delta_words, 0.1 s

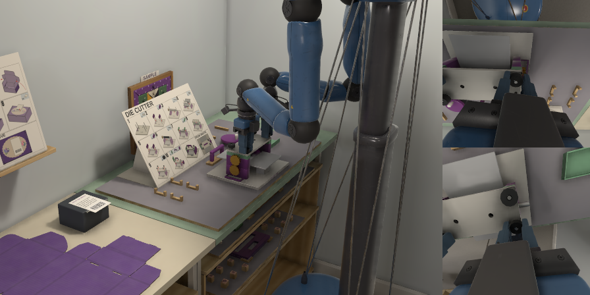R 187 856 2138, 0 100 0, 52 0 86, 25. L 100 858 1992, 0 100 0, -65 0 -76, 26. Base. Camera 1001, 0 39 92, 100 -1 0

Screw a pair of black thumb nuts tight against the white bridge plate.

R right 0 cw 9 open 15 L left 1 cw 7 open 15 B500500500
